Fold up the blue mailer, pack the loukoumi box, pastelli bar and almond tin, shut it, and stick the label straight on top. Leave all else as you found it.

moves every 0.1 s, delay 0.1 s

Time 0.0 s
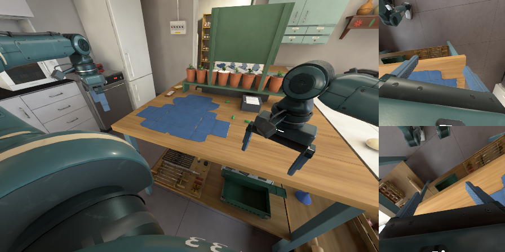C536 R551572309500600500427500569110e595527248 L405561373500600500427500569110e395509299 E543536

hold
R500497500 L500497500
R500490500e500491500 L500490500e500491500
R500482500e500482500 L500482500e500482500
R500478500e500478500 L500477500e500478500
R500477500e500478500 L500477500e500478500
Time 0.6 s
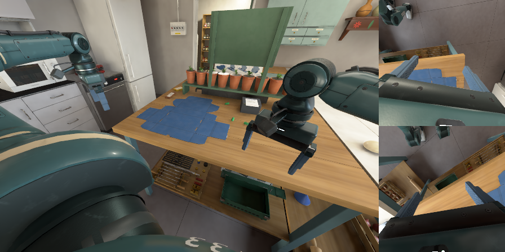C536 R551571309500600500427500569110e595527248 L405560373500600500427500569110e395509299 E543536

R500479500e500479500 L500480500e500479500
R500485500e501482500 L500486500e500482500
L500494500e500490500
hold
hold
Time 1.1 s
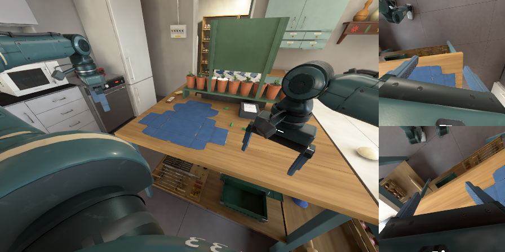C536 R551572309500600500427500569110e595527248 L405561373500600500427500569110e395509299 E543536

hold
hold
hold
B500502500
B500505501
B501508501
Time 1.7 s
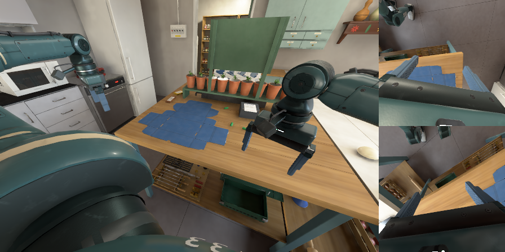C536 R551572309499600500427500569110e594527248 L405560373500600500427500569110e395509299 E543536

B501512501
B501516502
B501519503
B501521503
B501524503
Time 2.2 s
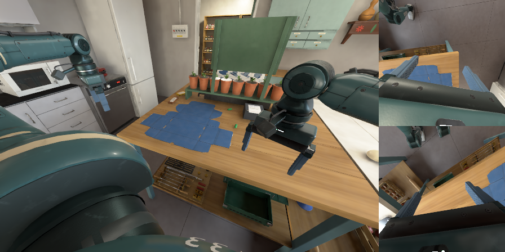C536 R551572309500600500427500569110e594527249 L405561373500600500427500569110e394509300 E543536

B501527503
B502529504
B502531504
B502533504
B502535504
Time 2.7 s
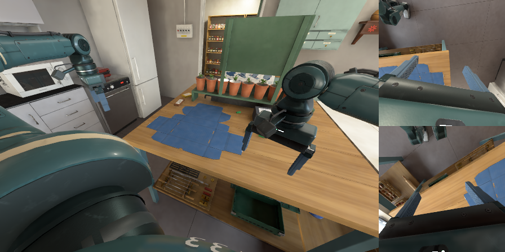C536 R551572309499600500427500569110e593527250 L405561373500600500427500569110e394509300 E543536

B502536505
B502537505
B502537505
B502538505
B502538505
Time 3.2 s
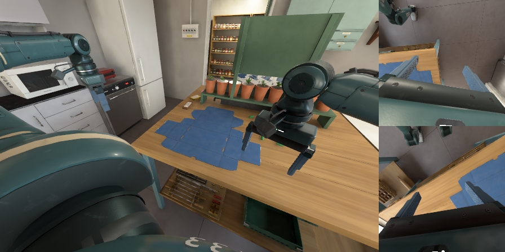C536 R551572309500600500427500569110e593527250 L405561373500600500427500569110e394509300 E543536

B502537505
B502537505
B502536504
B502535504
B502533504
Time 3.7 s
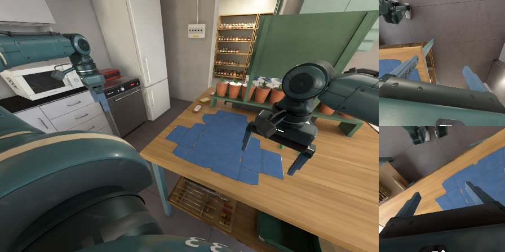C536 R551572309500600500427500569110e594527249 L405561373500600500427500569110e394509300 E543536

B502531504
B502529504
B501527504
B501525503
B501522503
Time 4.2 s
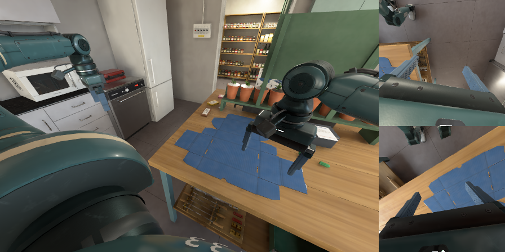C536 R551572309500600500427500569110e594527249 L405561373500600500427500569110e394509299 E543536

B501519503
B501515502
B501512501
B501509501
B500506501
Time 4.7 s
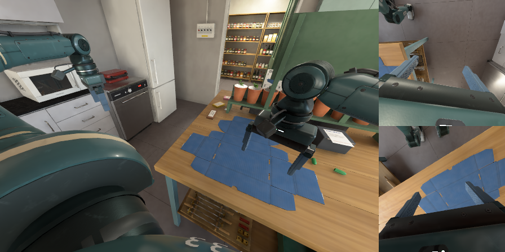C536 R551572309500600500427500569110e595527248 L405561373500600500427500569110e395509299 E543536

hold
hold
hold
hold
hold
